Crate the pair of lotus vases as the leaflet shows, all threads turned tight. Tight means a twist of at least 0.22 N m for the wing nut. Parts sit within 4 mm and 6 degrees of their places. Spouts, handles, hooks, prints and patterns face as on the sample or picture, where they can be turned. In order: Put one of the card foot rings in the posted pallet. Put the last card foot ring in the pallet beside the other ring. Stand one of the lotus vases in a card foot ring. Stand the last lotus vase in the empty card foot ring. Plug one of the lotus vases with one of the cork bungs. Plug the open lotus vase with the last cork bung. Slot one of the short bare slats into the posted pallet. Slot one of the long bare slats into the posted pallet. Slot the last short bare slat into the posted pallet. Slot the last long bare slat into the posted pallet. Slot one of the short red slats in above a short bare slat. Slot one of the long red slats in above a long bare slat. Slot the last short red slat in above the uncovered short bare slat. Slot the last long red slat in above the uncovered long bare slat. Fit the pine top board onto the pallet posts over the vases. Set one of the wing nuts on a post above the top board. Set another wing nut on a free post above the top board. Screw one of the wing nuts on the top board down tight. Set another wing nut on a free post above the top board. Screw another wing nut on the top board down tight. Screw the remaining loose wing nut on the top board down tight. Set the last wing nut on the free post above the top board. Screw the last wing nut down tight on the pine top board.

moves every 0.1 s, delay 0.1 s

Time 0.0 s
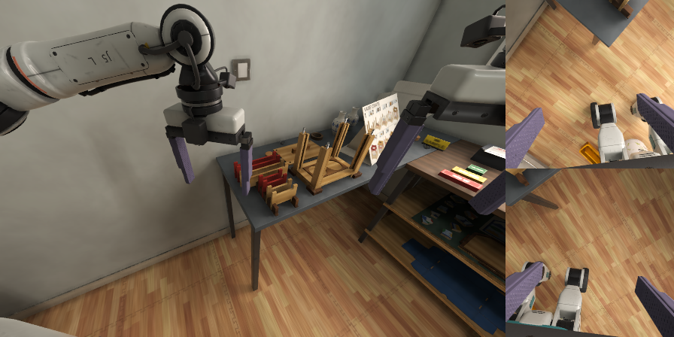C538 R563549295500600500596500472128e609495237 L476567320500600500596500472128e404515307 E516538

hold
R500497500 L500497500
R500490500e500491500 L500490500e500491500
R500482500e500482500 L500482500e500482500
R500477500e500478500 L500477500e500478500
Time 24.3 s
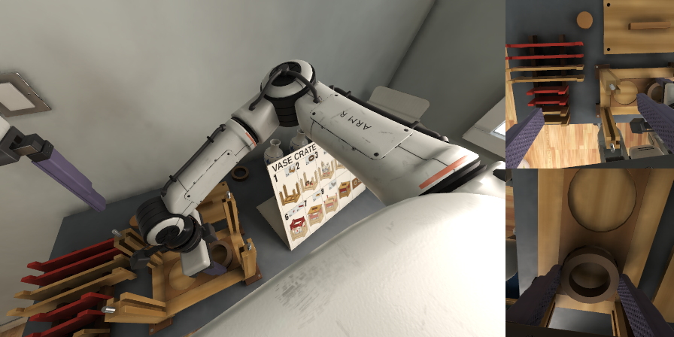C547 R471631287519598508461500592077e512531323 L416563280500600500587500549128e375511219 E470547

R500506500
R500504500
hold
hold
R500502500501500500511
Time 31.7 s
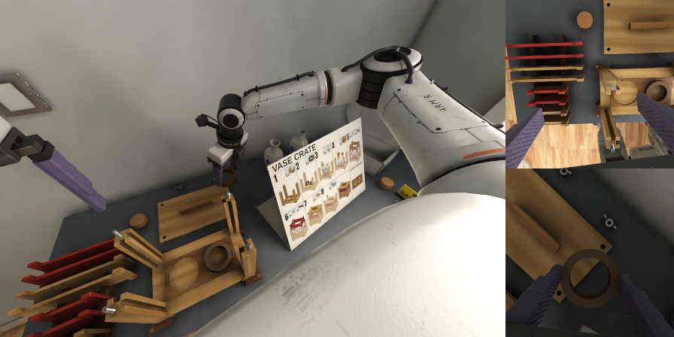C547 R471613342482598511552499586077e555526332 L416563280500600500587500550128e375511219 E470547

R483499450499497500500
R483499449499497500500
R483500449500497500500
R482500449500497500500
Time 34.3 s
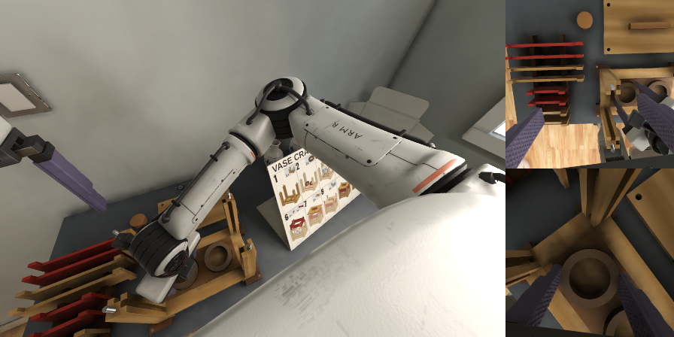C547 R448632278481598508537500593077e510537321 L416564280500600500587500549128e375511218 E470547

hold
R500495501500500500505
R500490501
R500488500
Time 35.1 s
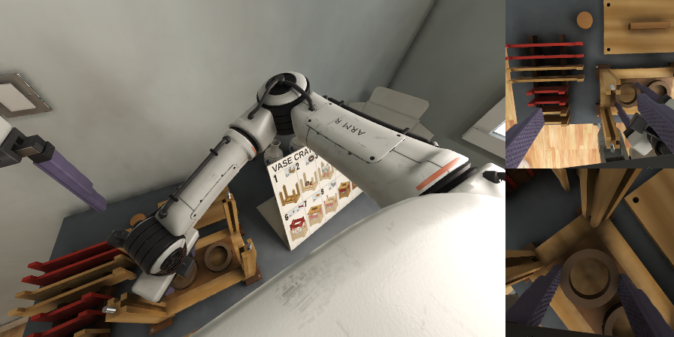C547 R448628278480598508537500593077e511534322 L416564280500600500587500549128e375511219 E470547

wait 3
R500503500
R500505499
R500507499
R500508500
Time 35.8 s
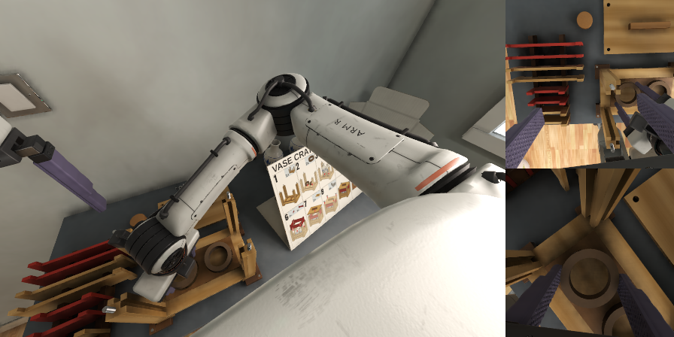C547 R448629278480598508537500593077e510535322 L416564280500600500587500549128e375511219 E470547

R500508500
R500508500
hold
hold
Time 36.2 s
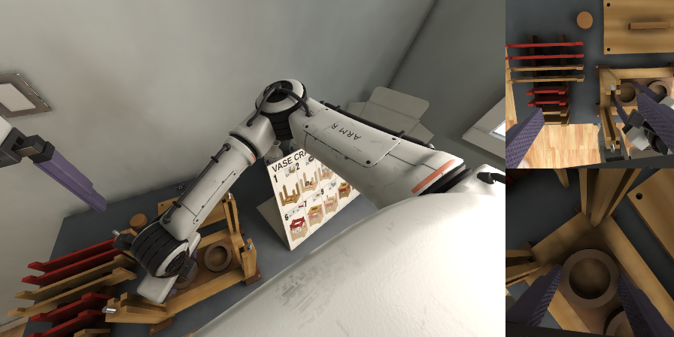C547 R448632278480598508537500593077e510537322 L416564280500600500587500549128e375511219 E470547

hold
R500501500500500500511 L496511507500497500460
L492524515500493500460
L489534522500490500460
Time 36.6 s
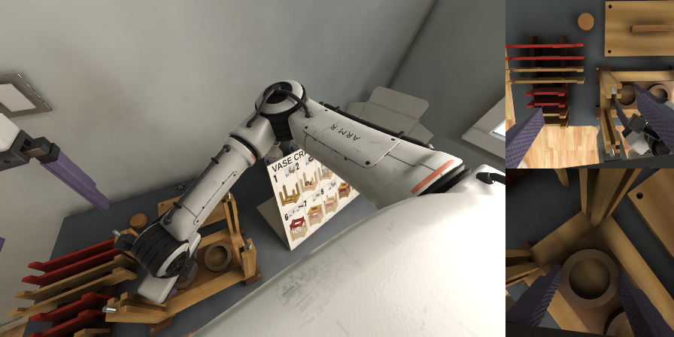C547 R448633278480598508537500593088e510538322 L414569283500600500584500554128e375514220 E470547

L487540526500488500500
L486543528500487500460
R500498500 L486544528501487500480
R500487500e500489501 L486544528501487501500
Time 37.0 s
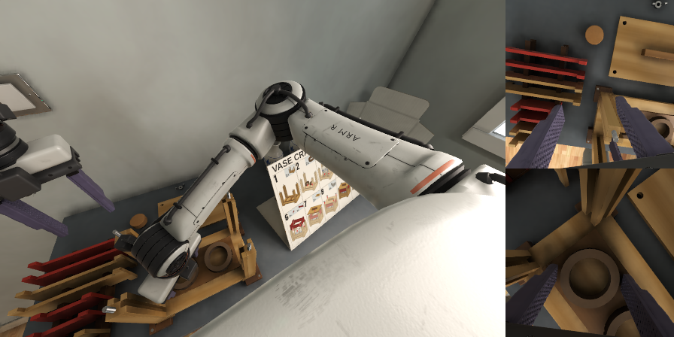C547 R448632278480598508537500593088e510537321 L408587295501600499573500569070e376522228 E470547

R500473500e502481501 L485544529501486501500
R500461500500501499500e504475502 L485544529501486500500e509517521
R500454500499503498500e505473501 L486545529501487500500
R501450500499504498500e506472500 L485544529501487501500
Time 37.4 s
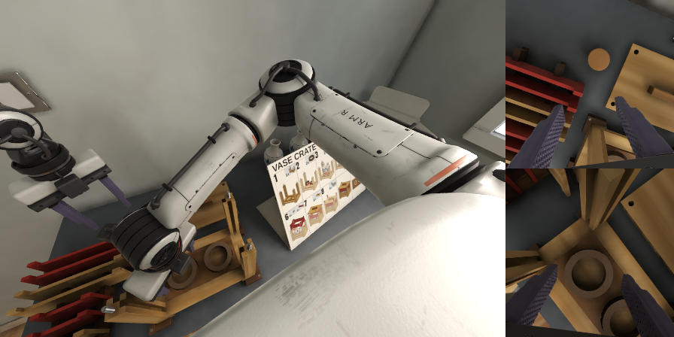C547 R448616278482598508539500592088e512527322 L402607308500600499557501582070e380530237 E470547

R502448501499504498500e507473499 L486544528501487501500
R503448504499504498500e511472500 L489543523502487500500
R506451509499504498480 L492540516502489500500
R513458519499504498500 L496532508501493500500
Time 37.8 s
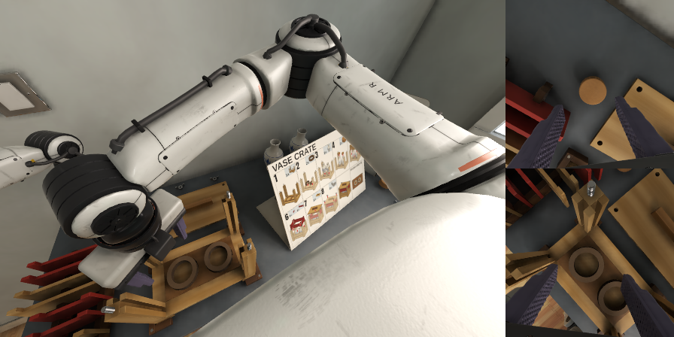C547 R450593280485599508545500589088e517515322 L397625317500600499541500591070e386540245 E470547

R519466529499505498500 L499523503501496501500
R524478537499505498500 L500512501
R527490542499504498500
R529498544499504498500e543503511 L500500500
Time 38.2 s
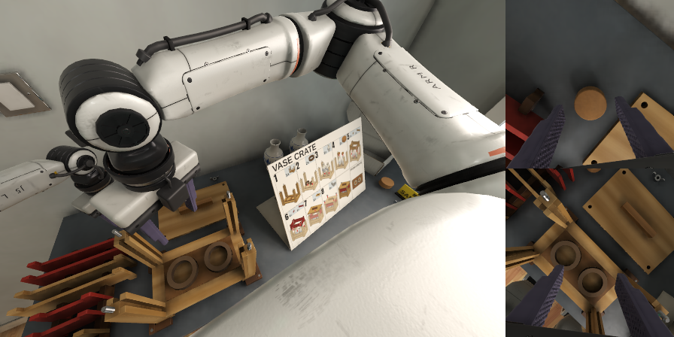C547 R460583295487599507551501586068e534512328 L397632318500600500537500593070e387543246 E470547

R530501544499504498500
R529501544499504498500
R528502544499504498500
R528502545500503498500
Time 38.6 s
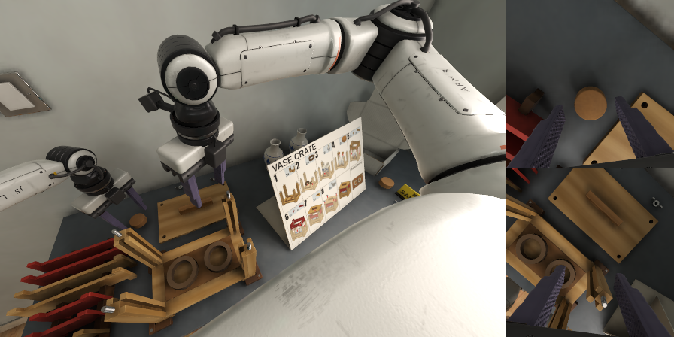C547 R473583314490599505556502583068e552515331 L397632318500600500537500593070e387543246 E470547

R529502544500503498500e532505499
R529501544500504498500e530505498
R528501544500504498500e527504497
R528502544499504498500
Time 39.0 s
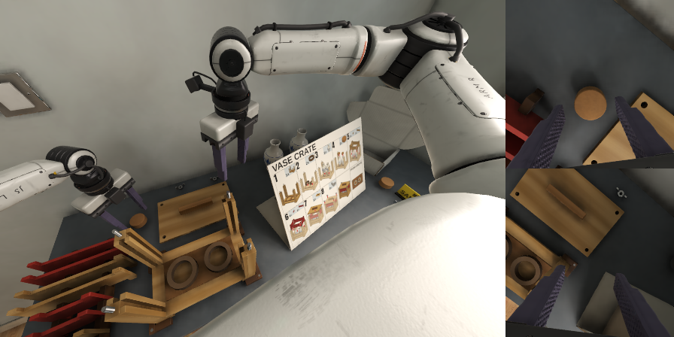C547 R486584334493600504560501580068e566518330 L397632318500600500537500593070e387543246 E470547

R529501544499504498500
R529501544500504498500
R528501544500504498500
R528501544500504499500
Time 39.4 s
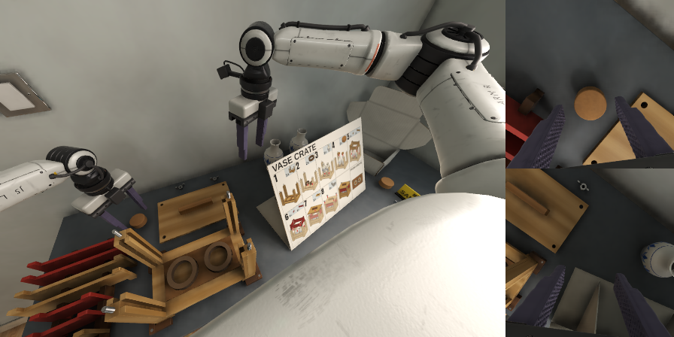C547 R498584353495600503565501576068e573521329 L397632318500600500537500593070e387543246 E470547

R529501544500503499500e507501498
R529502544500503498500
R528502544500504498500
R527505543499504498500
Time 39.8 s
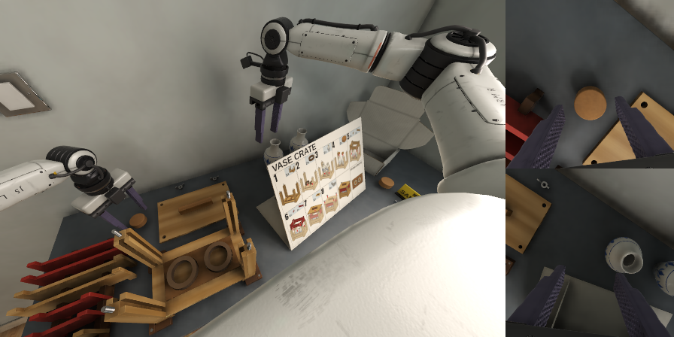C547 R511585373497600502569501573068e574522328 L397632318500600500537500593070e387543246 E470547

R525510540499504498500
R516523526500504498500
R507534511500503499500e497510502
R501532503501502499500
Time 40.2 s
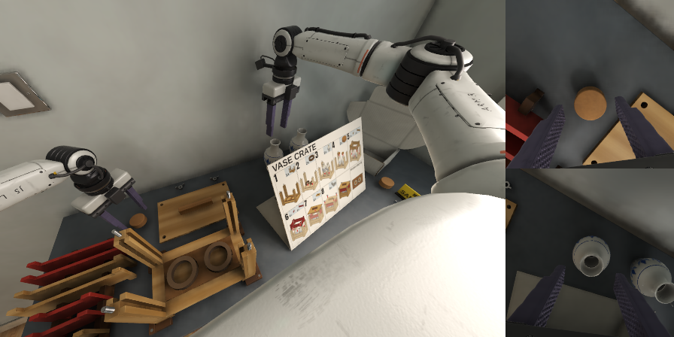C547 R519595384500600499573501569068e571526330 L397632318500600500537500593070e387543246 E470547

R500523501
R499512499
R499503500
hold
